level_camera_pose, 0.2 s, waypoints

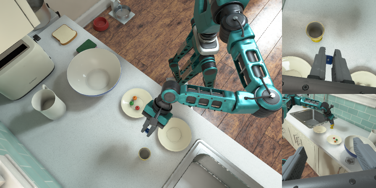R 33 511 829, 5 28 -96, -96 -26 -12, 94. L 28 785 179, -35 83 -44, -78 0 62, 17. Camera 905, 0 92 39, 100 0 0
R508628457505528404404474488094 L507696295465583456422500562017

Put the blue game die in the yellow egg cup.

L508696284464582454421500561009
